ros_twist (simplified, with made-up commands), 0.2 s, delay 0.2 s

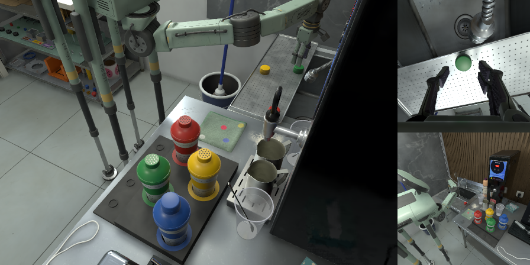R 647 501 853, 0 0 -100, -9 -100 0, 63. Base. Camera 980 -653 1578, -42 54 -73, 79 61 0

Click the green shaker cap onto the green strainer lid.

twist: {linear: {x: 0.011, y: 0.003, z: -0.094}, angular: {x: 0.00, y: 0.00, z: 0.00}}
gripper: {position: 0.063}
cmd_vel: {linear: {x: 0.000, y: 0.000}, angular: {z: 0.00}}
